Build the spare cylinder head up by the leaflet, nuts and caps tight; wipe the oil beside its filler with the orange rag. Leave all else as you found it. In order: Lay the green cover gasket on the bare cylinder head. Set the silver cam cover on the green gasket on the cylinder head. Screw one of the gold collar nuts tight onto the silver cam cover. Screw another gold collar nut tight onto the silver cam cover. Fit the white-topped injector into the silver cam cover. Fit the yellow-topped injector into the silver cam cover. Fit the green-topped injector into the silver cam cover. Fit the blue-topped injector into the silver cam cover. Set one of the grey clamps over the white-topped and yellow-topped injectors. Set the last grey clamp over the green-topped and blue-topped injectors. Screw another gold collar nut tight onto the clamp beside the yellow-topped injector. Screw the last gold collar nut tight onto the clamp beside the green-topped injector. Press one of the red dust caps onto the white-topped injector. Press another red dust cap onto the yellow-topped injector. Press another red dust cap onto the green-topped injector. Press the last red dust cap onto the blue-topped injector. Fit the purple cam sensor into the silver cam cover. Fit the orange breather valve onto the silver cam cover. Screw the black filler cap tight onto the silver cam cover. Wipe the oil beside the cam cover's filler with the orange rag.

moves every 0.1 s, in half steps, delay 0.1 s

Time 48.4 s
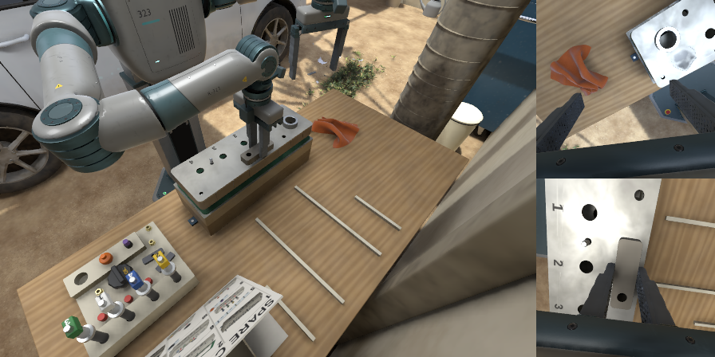C552 R492631370500600501569501428032e421572324 L533602426500600500407500463128e562548504

R496502502
R496504502
R496504502
R496504502
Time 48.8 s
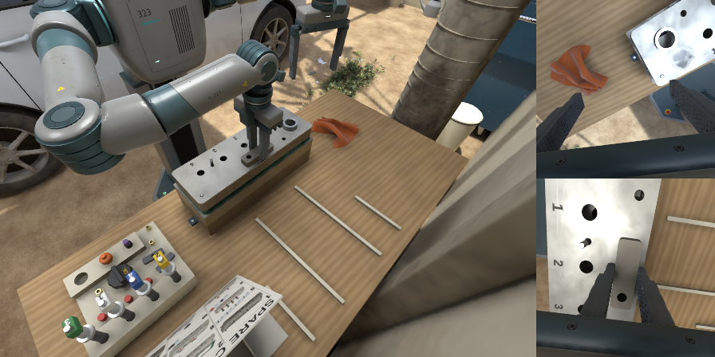C552 R492634370500600501569501428032e421573324 L533602426500600500407500463128e562548504

R496502502
R496502504
R496502504
R496504504
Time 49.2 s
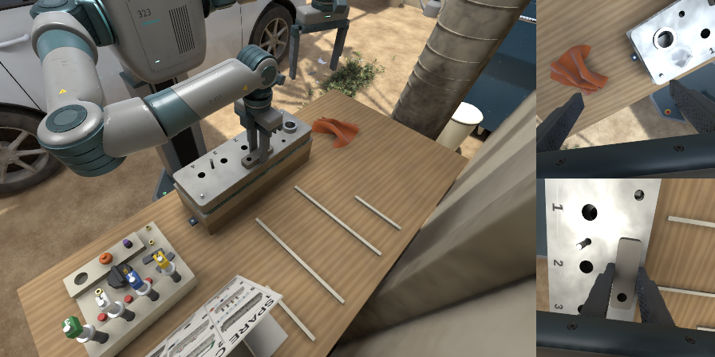C552 R492636370500600501569501428032e421575324 L533602426500600500407500463128e562548504

R496502502
hold
R496490502
hold
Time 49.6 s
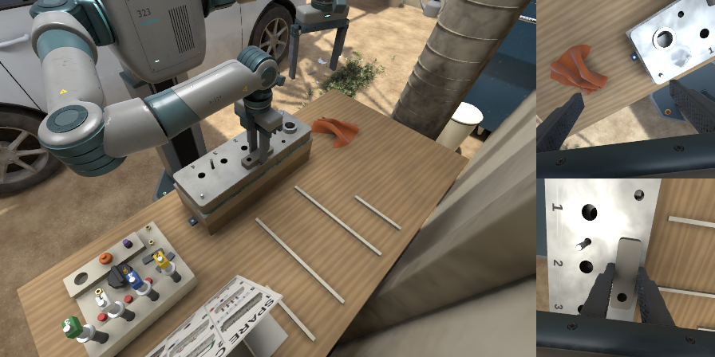C552 R492636371500600501569501428032e421575324 L533602426500600500407500463128e562548504

hold
hold
hold
hold
R496498502500500498518 L539508527500494500500
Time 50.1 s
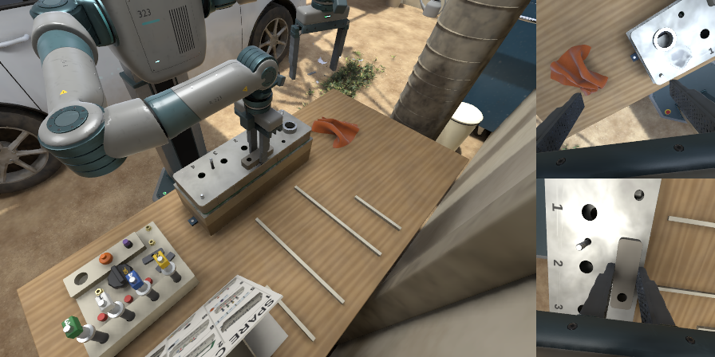C552 R492636371500600501569501428032e421575324 L533602426500600500407500463128e562548504

R496492502 L581520552500488500500
R496466502 L616532576500484500500
R498436502 L629536584500482500500
R496406500 L633536584500482498500e489534597
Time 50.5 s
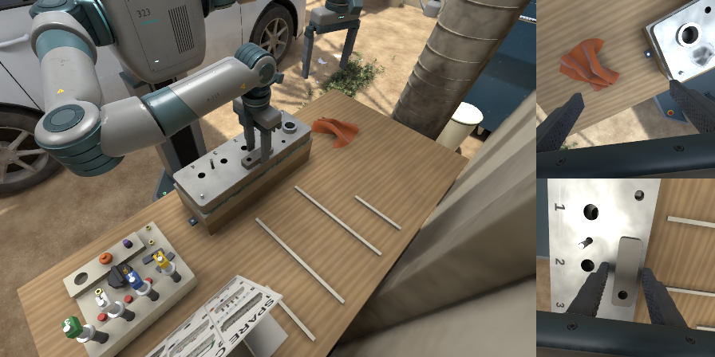C552 R492632371501600501569500428050e421573324 L548607435499600500410499456128e562554518

R489396495 L631534582500480498500e486528589
R460418481500496502500 L629534582500480498500
R426450465500492500494 L622532577500482498500
R389490449500488500500 L588524557500488498500
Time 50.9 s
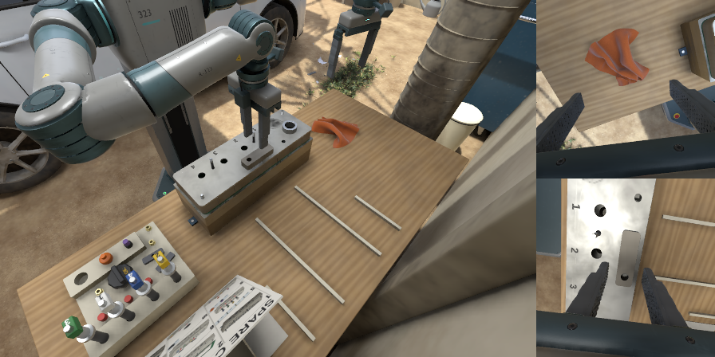C552 R488618368500600501570500429044e417565322 L570613449499600500415499447128e559559532

R364514438500484500496e367516450 L547510532
R349530434500484502500e349524452
R345532432500482502496e338522459
R345536434500482502500 L498498500
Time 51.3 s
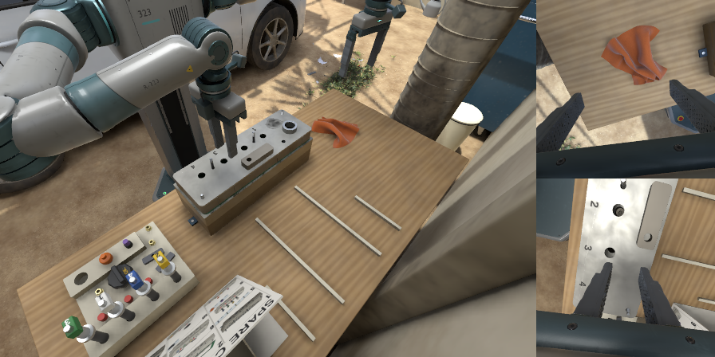C552 R466621358501600501576500435036e393568314 L576614453500600500417500445128e558560535

R347536434500482502497
R347536432500484502500
R345534432500484500496
R345534432498484500500
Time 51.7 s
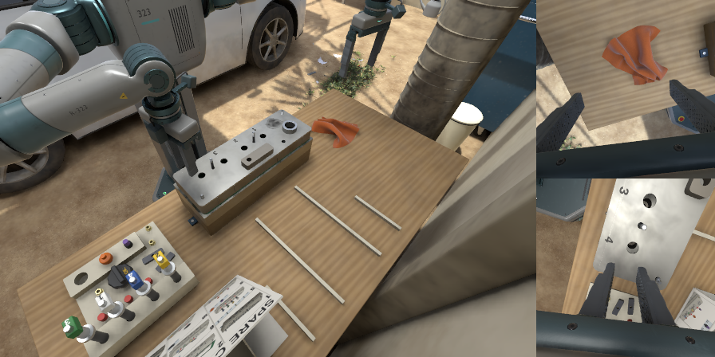C552 R441627346501600501582500443029e364572311 L576614453500600500417500445128e558560535

R347536434498482500496
R358542439498482502500
R375552445500484502500
R406568459500488502500
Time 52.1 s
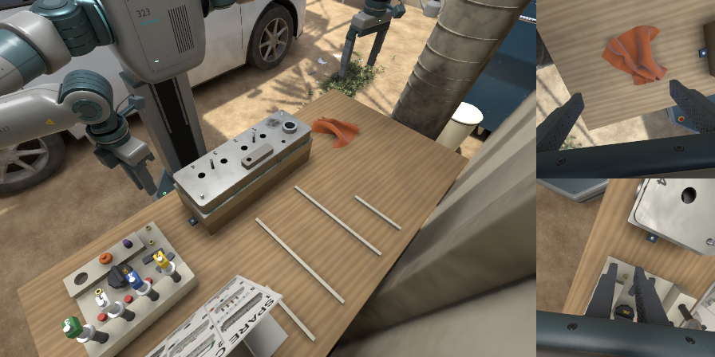C552 R418634335501600500587499451025e335574317 L576614453500600500417500445128e558560535

R435584470e430514530
R464600484
R483610494
R494616499
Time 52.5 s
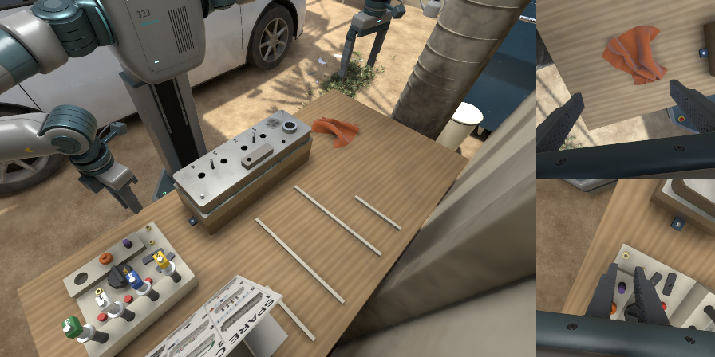C552 R410649331500600500589500454025e325578321 L576614453500600500417500445128e558560535

R498612502
R498580502
R498544502
R500514502
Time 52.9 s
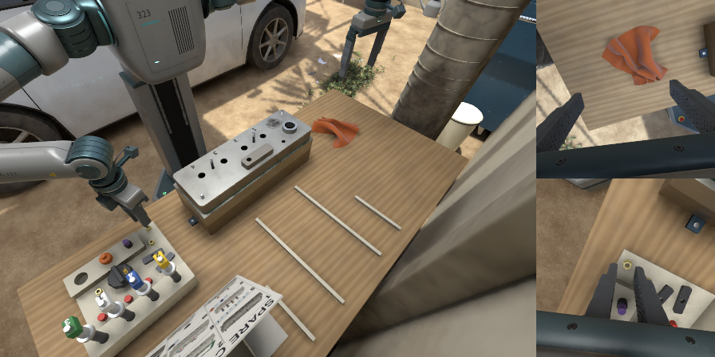C552 R410664331500600500589500454025e326583322 L576614453500600500417500445128e558560535

hold
hold
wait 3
R502498500 L500498502
hold
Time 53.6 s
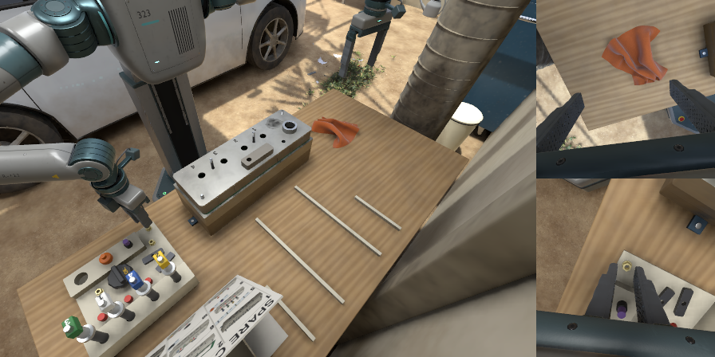C552 R410665331500600500589500454025e326583321 L576614453500600500417500445128e558560535

hold
hold
hold
R498518500
R500536500
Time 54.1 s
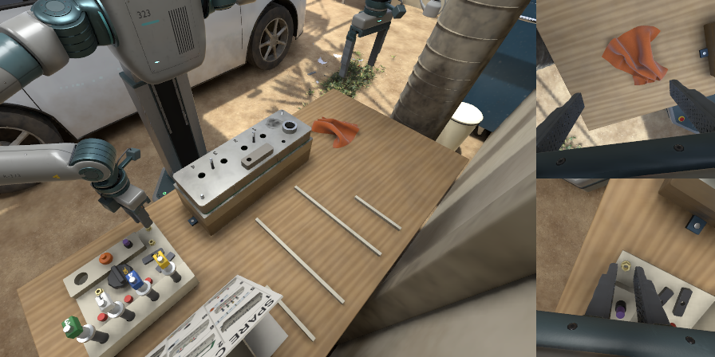C552 R410665331500600500589500454025e327584321 L576614453500600500417500445128e558560535

R500544500
R500538500
R498530500
R498526500
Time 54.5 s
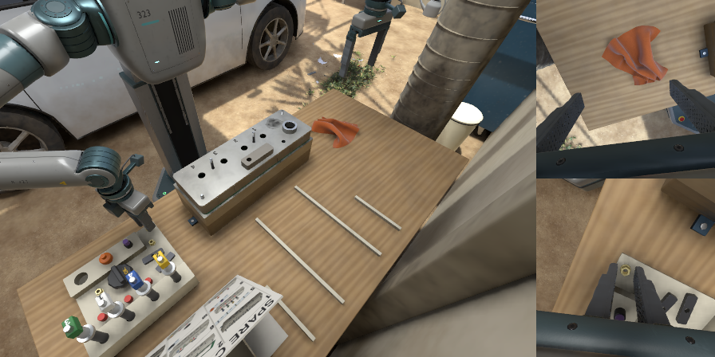C552 R410672331500600500589500454025e328586321 L576614453500600500417500445128e558560535

R498518502
hold
hold
R500498500500500500475
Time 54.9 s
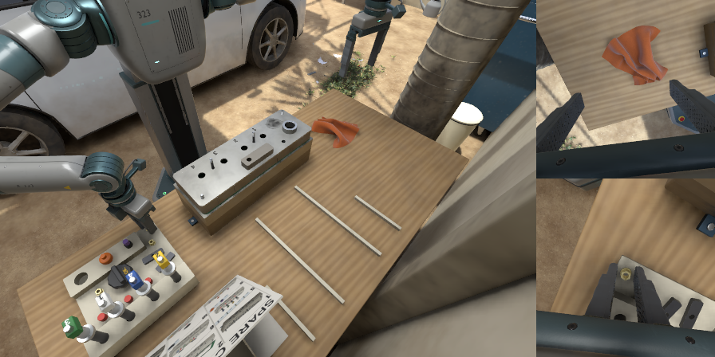C552 R410674331500600500589500454025e328587321 L576614453500600500417500445128e558560535

hold
hold
hold
hold
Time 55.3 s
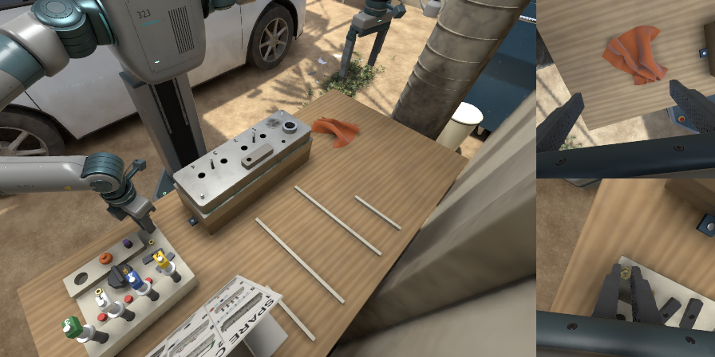C552 R410674331500600500589500454015e328587321 L576614453500600500417500445128e558560535

hold
R498464502
R498428502
R498394502
R502384502500498500500e496454496
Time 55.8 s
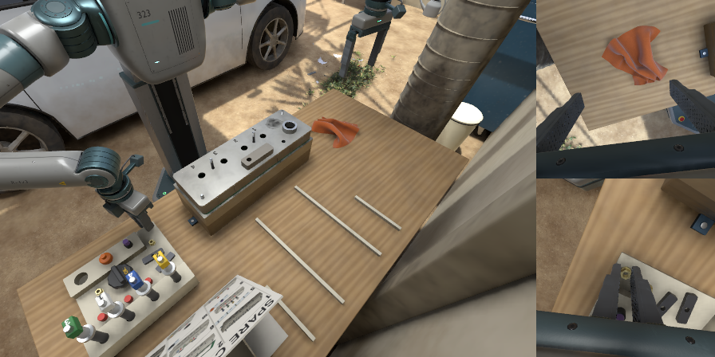C552 R410666331500600500589500454015e327584321 L576614453500600500417500445128e558560535

R514386504500484500500
R534392504500464500500
R566406506500428500500
R596418507500396500500
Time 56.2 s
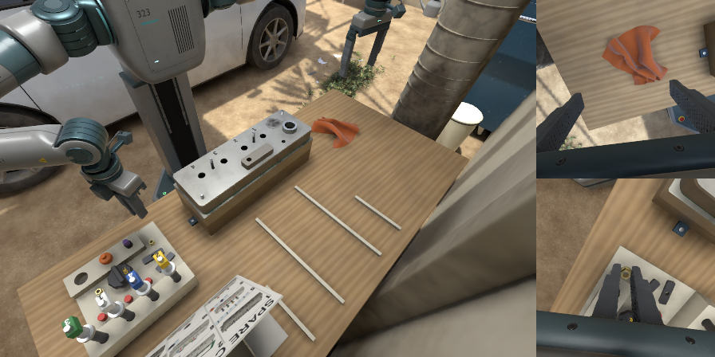C552 R415648331501600500595499470015e330578319 L576614453500600500417500445128e558560535

R618428510500374500500 L500498500
R627432513500364500500
R629434513500360500500e647480469
R629434513500358500500e646472477 Le500498498
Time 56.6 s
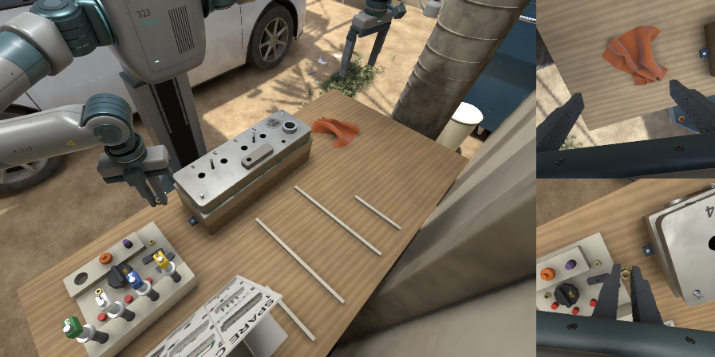C552 R435637333500600500591500541015e352576313 L576614453500600500417500445128e558560535

R630432511498358498500e643466484
R624438510498366498500
R590452508500402498500
R550472506
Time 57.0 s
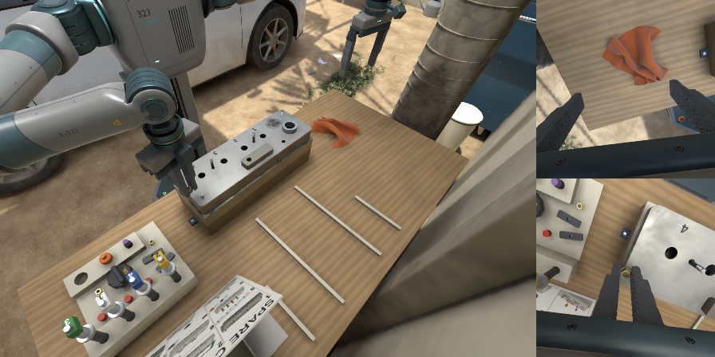C552 R455627335500600500540500592015e374571311 L576614453500600500417500445128e558560535

hold
hold
hold
hold
